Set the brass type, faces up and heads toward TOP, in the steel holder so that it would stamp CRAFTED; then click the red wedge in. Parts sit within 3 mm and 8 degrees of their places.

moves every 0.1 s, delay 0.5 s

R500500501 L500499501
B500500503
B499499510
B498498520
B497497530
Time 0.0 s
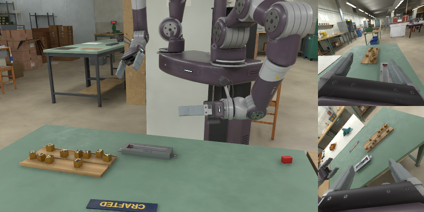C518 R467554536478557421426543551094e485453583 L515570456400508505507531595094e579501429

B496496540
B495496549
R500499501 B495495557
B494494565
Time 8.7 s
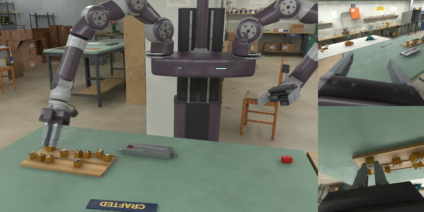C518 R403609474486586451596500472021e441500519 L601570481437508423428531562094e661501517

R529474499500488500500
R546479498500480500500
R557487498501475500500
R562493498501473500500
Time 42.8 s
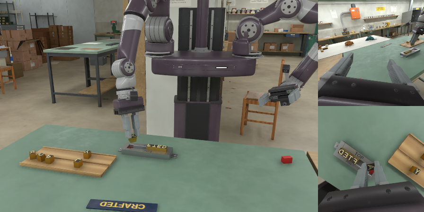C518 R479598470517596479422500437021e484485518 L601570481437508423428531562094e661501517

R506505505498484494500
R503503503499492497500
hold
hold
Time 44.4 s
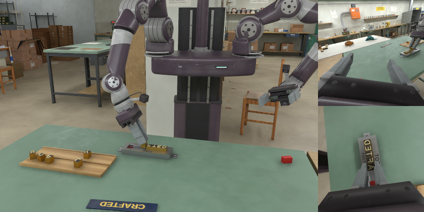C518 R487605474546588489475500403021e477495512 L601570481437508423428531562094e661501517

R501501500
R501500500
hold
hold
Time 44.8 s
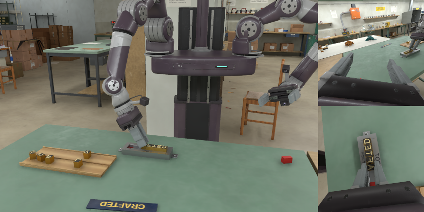C518 R487608474546588489475500403021e476496510 L601570481437508423428530562094e660501517

R500499500500501500510
R500499500500501500504
hold
hold
R499494501
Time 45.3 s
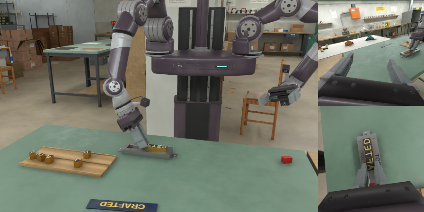C518 R487608474546588489475500403021e476496510 L601570481437508423428531562094e660501517

R497485501500499501500
R484480500501496505500
R464480498502493511500
R448485496503490516500
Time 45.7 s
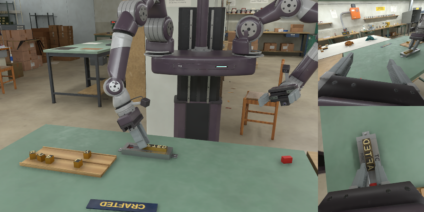C518 R487608474545588488474500403025e477496510 L601570481437508423428531562094e660501517

R440490494503488519500
R437495493503488520500
R435497492502488521500
R435498492500488521500
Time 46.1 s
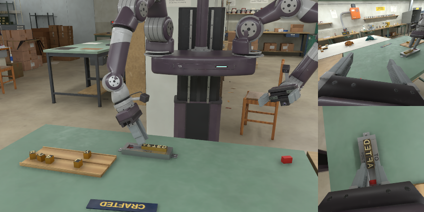C518 R483602474541591491478500402025e476489510 L601570481437508423428531562094e660501517

R434498492499488522500
R435498492499488522500
R436499491498488522500
R435500490496488521500
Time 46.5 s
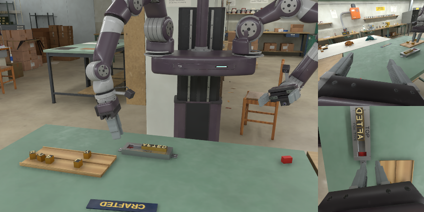C518 R458598471517598499495500400025e470487507 L601570481437508423428531562094e660501517

R436501490495488521500
R437502490495488521500
R439503490494488520500
R449504492494490517500
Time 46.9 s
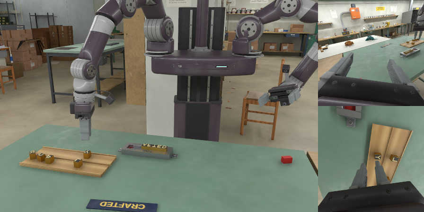C518 R434598468492600499511500401025e466489506 L601570481437508423428531562094e660501517

R464505495495493512500
R479504497497496508500
R492502499
hold
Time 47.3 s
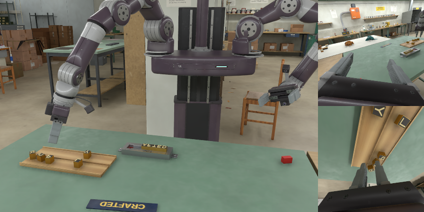C518 R407599464465593490529500404025e460497507 L601570481437508423428531562094e660501517

R500499501
hold
hold
hold
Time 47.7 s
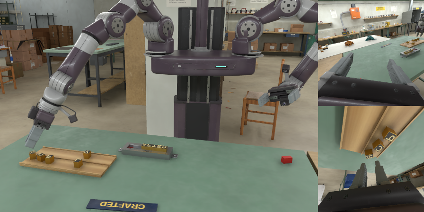C518 R391602461451585479539500408025e456506510 L600570481437508423428531562094e660501517

R499499501
hold
hold
hold
R502504502
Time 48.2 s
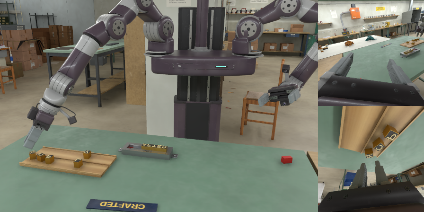C518 R390602461450584479539500408025e457508510 L601570481437508423428531562094e660501517

R503508502499501500500
R503512502
R502513501500501500500
R501511501
R500508501
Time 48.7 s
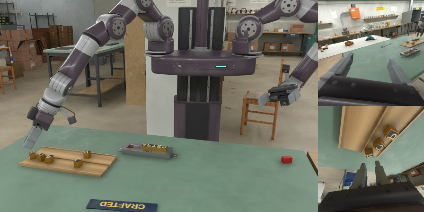C518 R390602461450584479539500408025e457508510 L601570481437508423428531562094e660501517

R500505501
hold
hold
hold
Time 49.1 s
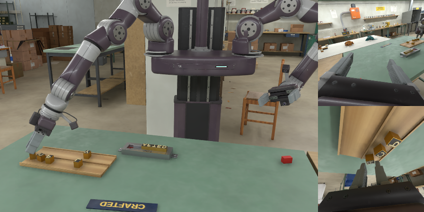C518 R391608462450584480538500407025e457513510 L601570481437508423428531562094e660501517

hold
R500499501500500500475
hold
hold
hold
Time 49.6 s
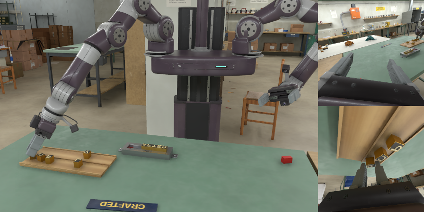C518 R391609462450584479538500407025e457514510 L601570481437508423428531562094e660501517

R500497501
R500488501
R503478501500498500500
R516474502500487500500
R531476503500475500500
R541484504500467500500
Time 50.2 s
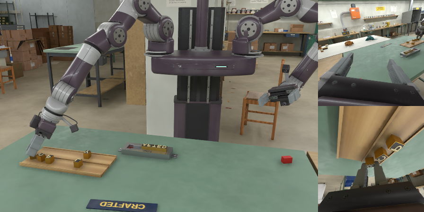C518 R391609462450584480538500407021e457514510 L601570481437508423428531562094e660501517

R545491504501464500500
R547495505501463500500
R548497505500463500500
R549499506500462499500e497484506
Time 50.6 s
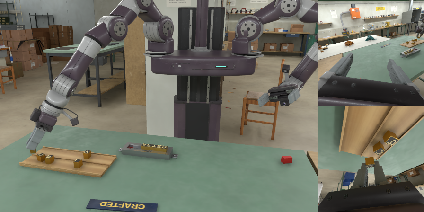C518 R394602462451584476545500411021e459507512 L600570481437508423428531562094e660501517

R550499507500462499500
R550500508500462499500
R549500508500462500500
R549500508501462500500
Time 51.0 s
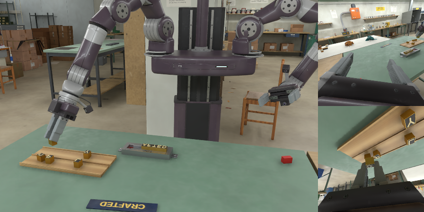C518 R414597463471584454586501448021e460490516 L601570481437508423428531562094e660501517

R548501508501462499500
R549502510501462499500
R549502511500462499500
R548503511500462500500
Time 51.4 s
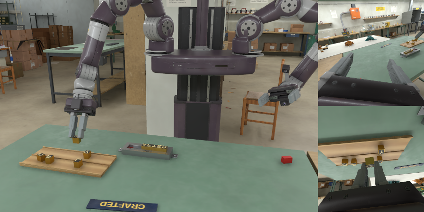C518 R433597465496584446600501494021e460487518 L601570481437508423428531562094e660501517

R547503511500463500500
R546504512500464499500
R543505512500465499500
R534507510500472500500e513508486
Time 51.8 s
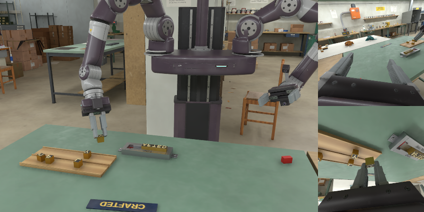C518 R456597469528584454585500553021e460485514 L601570481437508423428531562094e660501517

R522508507500482500500e510509490
R511504504500491500500e505506495
R503500502e501502498
Re500501499
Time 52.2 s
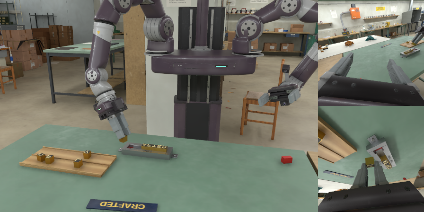C518 R475599473548584475547500588021e464486507 L601570481437508423428531562094e660501517

hold
R500500501
R501503501
R502506501
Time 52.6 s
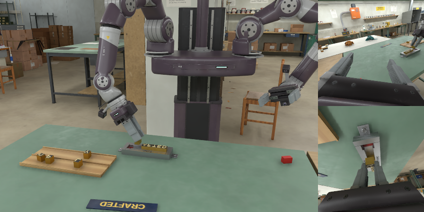C518 R483601475552584486525500597021e467488504 L601570481437508423428531562094e660501517

R502507502
R501506501
R500505501
R499505501
R499505501
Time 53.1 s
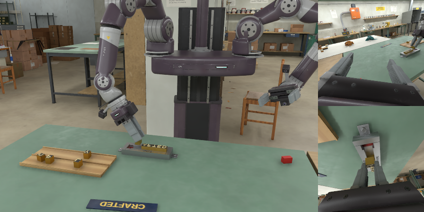C518 R484602475552584486525500597021e467489503 L601570481437508423428531562094e660501517

R500505500500500500500
R501503500
R501502500
R501501501
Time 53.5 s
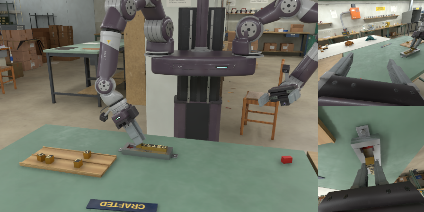C518 R485605475552584486525500597021e467491503 L601570481437508423428531562094e660501517

hold
hold
R500499500
hold
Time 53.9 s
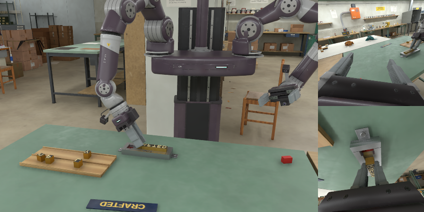C518 R485607475552584487525500597021e467493502 L601570481437508423428531562094e660501517

hold
hold
R500499501
hold
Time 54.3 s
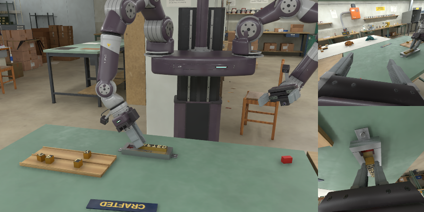C518 R485608475552584486525500597021e467494502 L601570481437508423428531562094e660501517

hold
hold
R500499501500500500510
R500499501500500500504
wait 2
R499498500
R499490500
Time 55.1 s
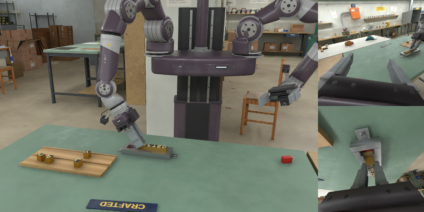C518 R485608475552584487525500597021e467493502 L601570481437508423428531562094e660501517

R494482499500504500500
R477479494500515500500
R460481490500526499500
R450486488500532499500
R445491486500534500500
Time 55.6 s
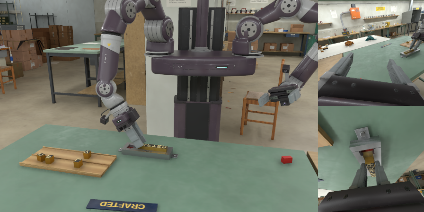C518 R485607475552584487525500597025e467493502 L601570481437508423428531562094e660501517

R445495486500534500500
R445496486500535500500
R445497487499535501500
R444499487499535501500
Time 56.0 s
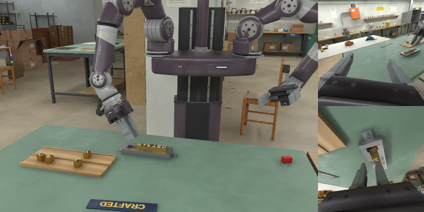C518 R476600473549584476544500590025e464487507 L601570481437508423428530562094e660501517

R443500488500535500500
R443501488500535500500
R444502489500535501500
R445503490500535501500
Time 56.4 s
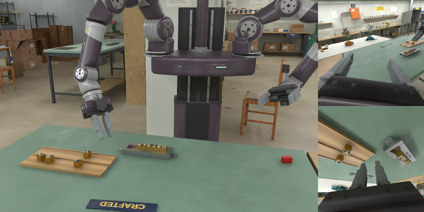C518 R450597466528584454586499551025e455486513 L601570481437508423428531562094e660501517

R446505490500534500500
R450506491500532500500
R462507494500524501500
R477507496500515501500
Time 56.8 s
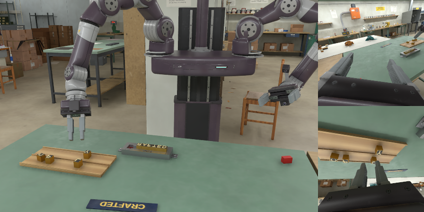C518 R426598461503584446600499503025e451489513 L601570481437508423428531562094e660501517

R489504498500508501500
R497501499
R500499500
hold
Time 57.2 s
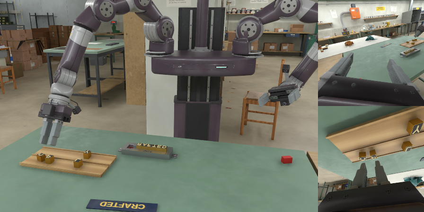C518 R406600458481585451592499461025e447493510 L601570481437508423428531562094e660501517

hold
hold
hold
R501499500
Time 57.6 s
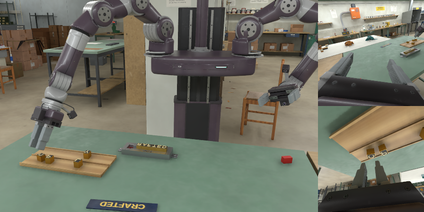C518 R400602456473585454586500449025e447496509 L600570481437508423428531562094e660501517

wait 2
R500500501
R501503500500501500500
R501507498
R501510498500501500500
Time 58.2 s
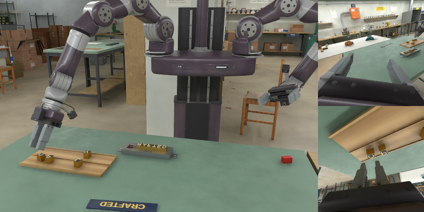C518 R400602456473585454586500449025e447497509 L601570481437508423428531562094e660501517

R501512499
R501511501
R500508501
R499503501
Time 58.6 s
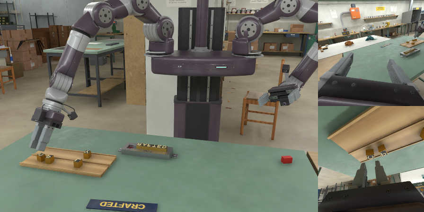C518 R400604456473585455585500448025e447498508 L601570481437508423428531562094e660501517

R500501501
hold
hold
R500498501499500500475
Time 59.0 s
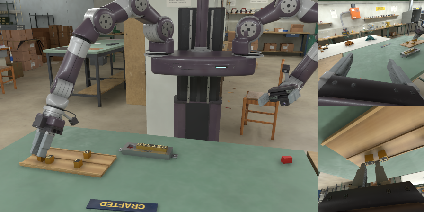C518 R400608455472585455585500448025e447502508 L601570481437508423428531562094e660501517

hold
R500499501
hold
R500497501
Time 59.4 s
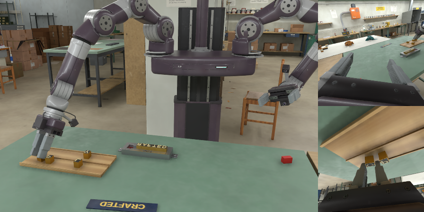C518 R400609455472585455585500448025e447504507 L601570481437508423428531562094e660501517

R500488501e504492502
R503478501500502500500
R518473506500509500500
R535475511500517500500
R543482514500520500500
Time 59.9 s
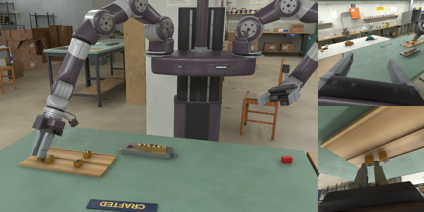C518 R400609455472584454585500448021e447504508 L601570481437508423428531562094e660501517

R542492514500520499500
R541497514501520498500e540501512
R541499513501520499500e529491500
R542499513500521500500e525484492
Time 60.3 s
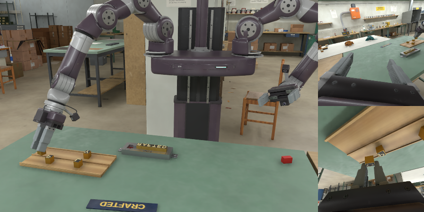C518 R405601456468584457580500440021e458496512 L600570481437508423428531562094e660501517

R546500514499523500500
R553500517500526499500
R558502519500528499500
R558503519500528499500
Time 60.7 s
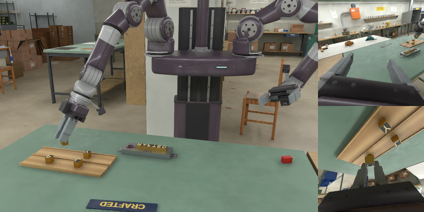C518 R422596462457585469559500419021e476495517 L601570481437508423428531562094e660501517

R558505520500528499500
R557507520501528498500
R548509517501524498500
R534510512501517498500
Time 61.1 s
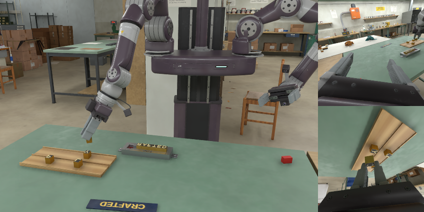C518 R443596468448584485528500404021e488490513 L601570481437508423428531562094e660501517

R520509507500509499500
R508505504500504499500
hold
hold
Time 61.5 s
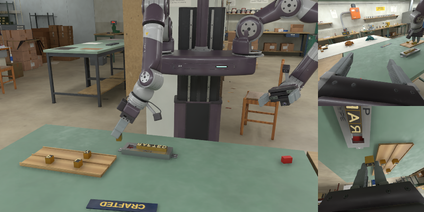C518 R464598474446584504492499400021e498491510 L601570481437508423428531562094e660501517

hold
R500499501
hold
R500503502
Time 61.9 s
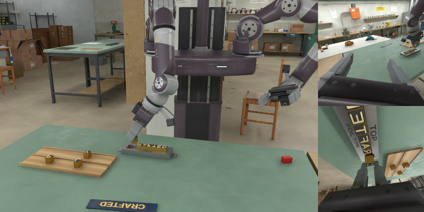C518 R474601477448584513476500403021e503494507 L601570481437508423428530562094e660501517

R499507502
R499508502
R499508501
R500506501
R500505501
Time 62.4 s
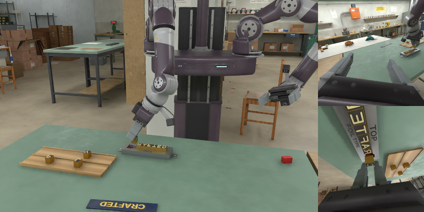C518 R474601477448585513476500403021e503494507 L601570481437508423428531562094e660501517

R500505501
R499505501
R500504501
R501502500
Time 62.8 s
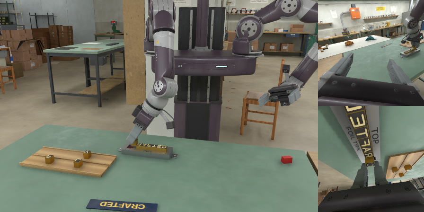C518 R474605478448584513475500403021e503497506 L601570481437508423428531562094e660501517

hold
R501500501
R501500501
hold
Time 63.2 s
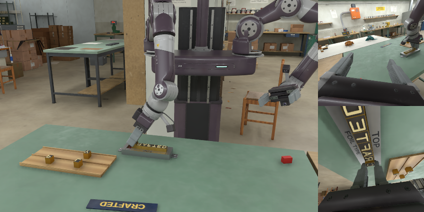C518 R474607477448584513476500403021e503498505 L601570481437508423428531562094e660501517

hold
R501500501500500499519 L503499501500499500500
R501498501 L507499502500497500500
R502490501 L513499504500494500500
R507482500499502497500 L518499505500491500500
